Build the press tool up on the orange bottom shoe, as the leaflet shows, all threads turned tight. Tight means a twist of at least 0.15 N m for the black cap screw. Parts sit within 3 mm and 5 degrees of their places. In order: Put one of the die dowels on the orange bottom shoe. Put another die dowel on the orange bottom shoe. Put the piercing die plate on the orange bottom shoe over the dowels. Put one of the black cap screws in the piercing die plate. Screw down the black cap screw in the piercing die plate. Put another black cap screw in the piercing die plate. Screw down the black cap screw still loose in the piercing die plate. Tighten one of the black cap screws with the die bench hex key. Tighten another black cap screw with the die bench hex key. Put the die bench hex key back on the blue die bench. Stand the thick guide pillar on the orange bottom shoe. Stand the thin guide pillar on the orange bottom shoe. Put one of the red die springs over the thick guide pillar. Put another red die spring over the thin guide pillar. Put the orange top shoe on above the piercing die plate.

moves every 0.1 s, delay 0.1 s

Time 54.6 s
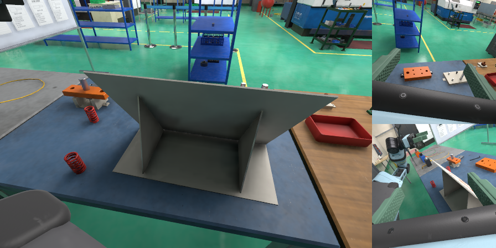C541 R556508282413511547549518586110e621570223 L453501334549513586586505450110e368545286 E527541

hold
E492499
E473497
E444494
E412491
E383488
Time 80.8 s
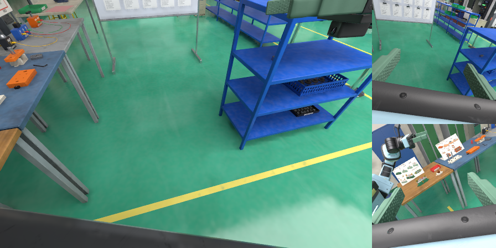C546 R537512323402511515517518597110e619566276 L422505338517513598598505482110e357529240 E507546

B556503553
B553502550
B549502545
B545502542
B541501538
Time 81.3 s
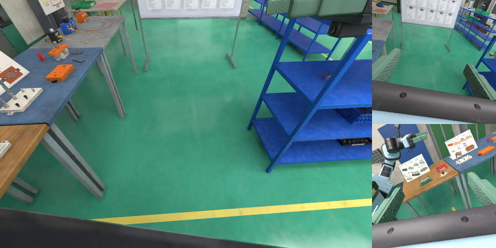C546 R537512323402511515517518597110e619566275 L422505338517513598598505482110e357529240 E507546

B536501534
B531501530
B527501526
B523500521
B518500516
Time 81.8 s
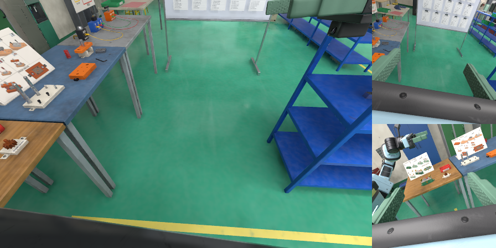C546 R537512323402511515517518597110e619566275 L422505338517513598598505482110e357529240 E507546

B512500511
B507500507
hold
B504500500
B509500499
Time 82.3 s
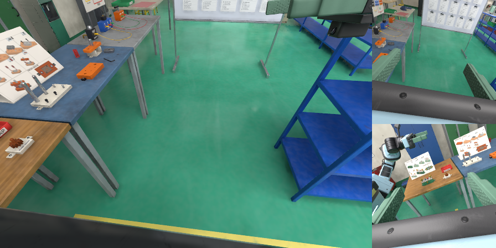C546 R537512323402511515517518597110e619566275 L422505338517513598598504482110e357529240 E507546

B515500500
B521500500
B528500500
B533500500
B538500500
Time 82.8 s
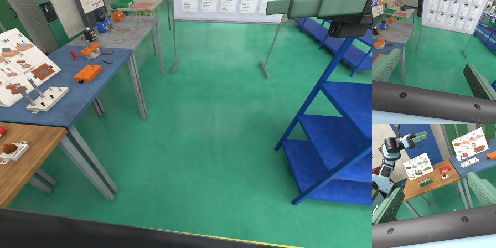C546 R537512323402511515517518597110e619566276 L422505338517513598598505482110e358529241 E507546

B542500500
B547500500
B551500500
B555500500
B560500500
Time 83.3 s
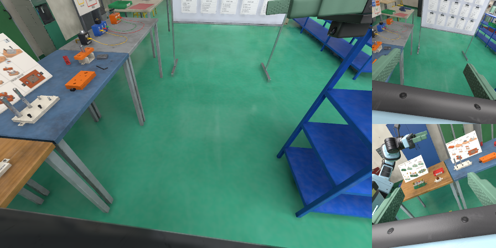C546 R537512323402511515517518597110e619566276 L422505338517513598598505482110e357529240 E507546

B563500500
B566500500
B568500500
B570500500
B572500500
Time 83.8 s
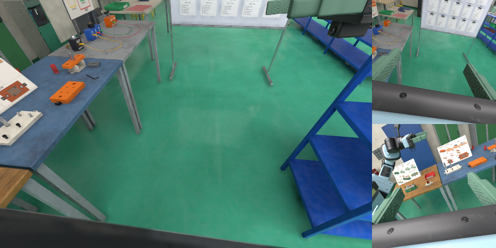C546 R537512323402511515517518597110e619566276 L422505338517513598598505482110e357529240 E507546

B573500500
B574500500
B575500500
B575500500
B574500500
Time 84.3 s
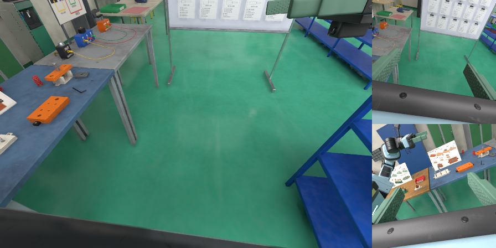C546 R537512323402511515517518597110e619566276 L422505338517513598598505482110e357529240 E507546

B572500500
B570500500
B569500500
B566500500
B564500500
